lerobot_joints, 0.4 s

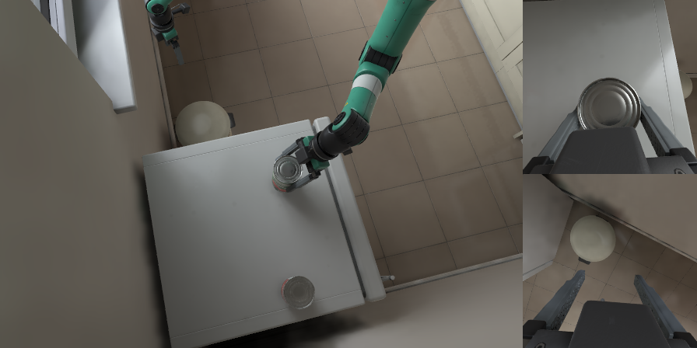R joints 17 38 16 0 -54 -18, 368 -316 780, 0 0 -100, 0 -100 0, 80. L joints 31 -3 114 -157 87 137, 338 291 946, 52 -15 -84, -27 -96 1, 75. Torso joints 408. Base. Camera 549 481 1863, -16 -23 -96, -83 56 1
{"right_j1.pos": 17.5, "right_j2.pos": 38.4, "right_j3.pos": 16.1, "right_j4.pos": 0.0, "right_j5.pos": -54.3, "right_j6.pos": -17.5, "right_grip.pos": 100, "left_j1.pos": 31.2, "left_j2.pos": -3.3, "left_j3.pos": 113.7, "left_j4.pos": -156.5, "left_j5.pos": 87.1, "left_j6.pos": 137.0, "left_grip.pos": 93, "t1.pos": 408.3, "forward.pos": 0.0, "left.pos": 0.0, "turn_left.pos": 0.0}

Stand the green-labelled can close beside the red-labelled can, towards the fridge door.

{"right_j1.pos": 17.4, "right_j2.pos": 39.1, "right_j3.pos": 14.4, "right_j4.pos": 0.0, "right_j5.pos": -53.4, "right_j6.pos": -17.4, "right_grip.pos": 100, "left_j1.pos": 42.9, "left_j2.pos": 7.8, "left_j3.pos": 100.9, "left_j4.pos": -156.6, "left_j5.pos": 85.7, "left_j6.pos": 135.4, "left_grip.pos": 81, "t1.pos": 408.5, "forward.pos": -0.1, "left.pos": -0.1, "turn_left.pos": 0.0}
